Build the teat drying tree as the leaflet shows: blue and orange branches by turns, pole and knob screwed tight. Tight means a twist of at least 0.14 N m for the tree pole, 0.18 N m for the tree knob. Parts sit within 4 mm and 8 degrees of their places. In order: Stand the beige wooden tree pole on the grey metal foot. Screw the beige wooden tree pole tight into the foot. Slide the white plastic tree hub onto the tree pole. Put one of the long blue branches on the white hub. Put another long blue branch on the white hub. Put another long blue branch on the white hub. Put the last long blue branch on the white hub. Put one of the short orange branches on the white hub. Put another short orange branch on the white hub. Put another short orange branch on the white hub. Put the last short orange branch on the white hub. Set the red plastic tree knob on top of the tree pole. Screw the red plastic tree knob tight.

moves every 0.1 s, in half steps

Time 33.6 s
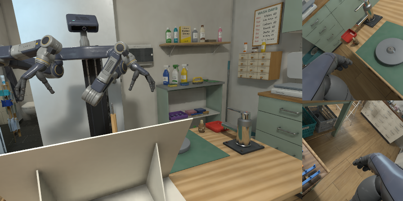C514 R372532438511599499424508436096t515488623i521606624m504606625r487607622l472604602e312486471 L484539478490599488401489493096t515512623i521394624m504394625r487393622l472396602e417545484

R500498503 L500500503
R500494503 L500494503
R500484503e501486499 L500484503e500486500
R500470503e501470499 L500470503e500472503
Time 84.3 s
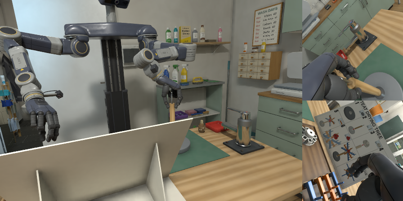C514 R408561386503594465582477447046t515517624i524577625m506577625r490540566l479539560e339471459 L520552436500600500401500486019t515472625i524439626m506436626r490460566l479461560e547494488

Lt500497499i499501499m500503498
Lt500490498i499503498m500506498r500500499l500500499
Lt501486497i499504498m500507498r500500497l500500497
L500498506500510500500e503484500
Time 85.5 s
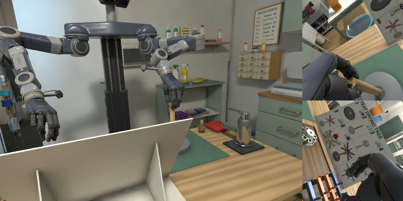C514 R408561386503594465582477447046t515517624i524577625m506577625r490540566l479539560e339471459 L520552437500600501458499591016t517469624i524440625m506438626r490459558l479459553e564480510

L503498506499598501500r499499498e526460572
L504498504499584501500
L503498503499566501500
L503500503499554501500m499509496r500498499l500499499
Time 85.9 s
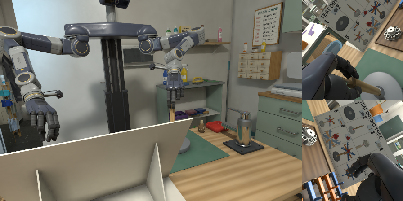C514 R408561386503594465582477447046t515517624i524577625m506577625r490540566l479539560e339471459 L520552437500600501515499599016t516469624i524440625m506437626r490458556l478459551e568472521

L503498503499550501500
L504498501499550501500
L504498501500552500500e504526504
L503498500500552500500
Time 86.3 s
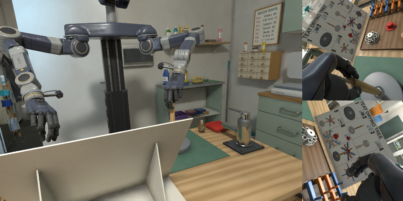C514 R408561386503594465582477447046t515517624i524577625m506577625r490540566l479539560e339471459 L520552437501600501551499586016t516469624i523440625m505437625r490457556l478458551e568472523

L503498500499552501500
L503496500500562503500e497572489
L503496500499580501500t497485495m501508497
L501496499499592501500e478550443
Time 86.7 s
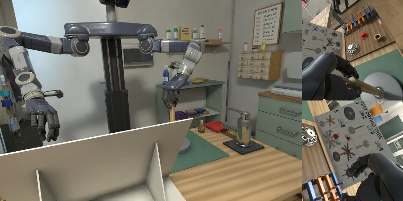C514 R408560386503594465582477447046t515517624i524577625m506577625r490540566l479539559e339471459 L520552437500600500587500549016t516469624i523440625m506437626r490457556l478458551e568486521

L501496499499600501500e468524419
L501496499500604500500
L501496499500606500500e446502399
L500496497501606501500
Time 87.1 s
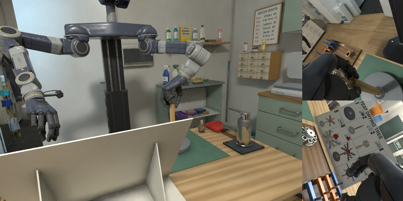C514 R408560386503594465582478447046t515517624i524577625m506577625r490540566l479539560e339471459 L521552437500600500596500473016t516469624i524440625m507437626r490457556l478458551e560490503

L499496499501604501500e429488404
L499496499500596500500
L497496500500582500500
L497496500500558500500e457490458
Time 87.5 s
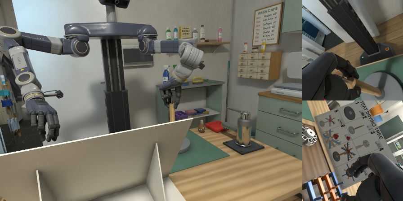C514 R408561386503594465582478447046t515517624i524577625m506577625r490540566l479539560e339471459 L521552437500600500560500420016t516469624i524440625m507437626r490457556l478458551e547488487

L497496500500528500500
hold
L497496500500502500500
hold
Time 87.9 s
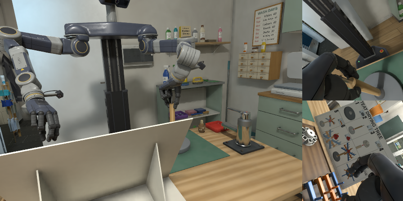C514 R408560386503594465582477447046t515517624i524577625m506577625r490540566l479539559e339471459 L521552437500600500554500416016t515469624i524440625m507437626r490457556l478458551e545487485

hold
hold
Le496510499
Le496516499
Lt498488497i499506498m499508497e494518497
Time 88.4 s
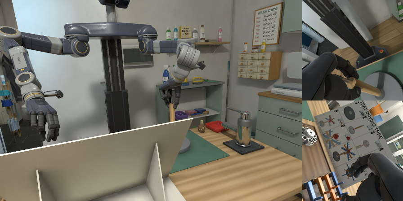C514 R408560386503594465582478447046t515517624i524577625m506577625r490540566l479539559e339471459 L521552437500600500553500415016t515469624i524440625m507437626r490457556l478458551e545489485

L496496501500496500500t499495499i500502499m500503499
L496496501500490500500t500501500i500499500m500499500
L497496500500476500500t500502500i500498500m500498500
L497498500500460500500t500503500i499497500m500497500e518504519
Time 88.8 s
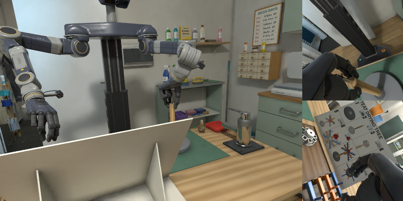C514 R408561386503594465582478447046t515517624i524577625m506577625r490540566l479539560e339471459 L520552437500600500561500421020t515471624i524437626m507435626r490457556l478458551e546490486

L497498503500434500500t500504500i499497500m500496500
L501498504500410500500t500504500i499495500r500501502l500501501
L503500506499400501500i500495500m500498500r500502506l501502505
L501498504499398501500i500497500m500499499r500502504l500502504
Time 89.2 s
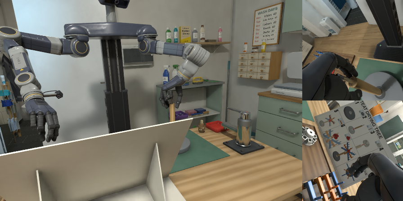C514 R408561386503594465582477447046t515517624i524577625m506577625r490540566l479539560e339471459 L520552437501600500595499470029t515475624i523432626m507431626r490458558l478459552e557495500

L501498504500398500500m500500499r500501507l501502506e547520591
L500498503500398500500r500501505e541506591
L497500503499398501500r500501505l501501504
L497500503499398501500r500500502e527488577
